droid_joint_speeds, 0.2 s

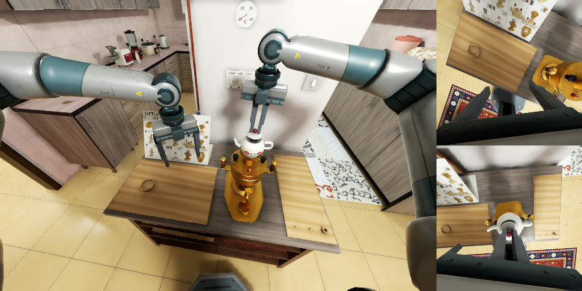R joints 104 36 -86 104 -76 98 -87, 577 -161 1190, 0 0 -100, -40 -92 0, 15. L joints 111 31 -106 116 -77 78 -77, 521 115 1107, 0 0 -100, 38 -93 0, 108. Torso joints 790. Camera 140 -4 1521, 73 -3 -68, -4 -100 0

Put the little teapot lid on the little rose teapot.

[-0.04, 0.01, -0.01, 0.01, -0.04, -0.03, 0.00, 1.00, 0.00, 0.00, 0.00, 0.00, 0.00, 0.00, 0.00, 0.16, 0.000]
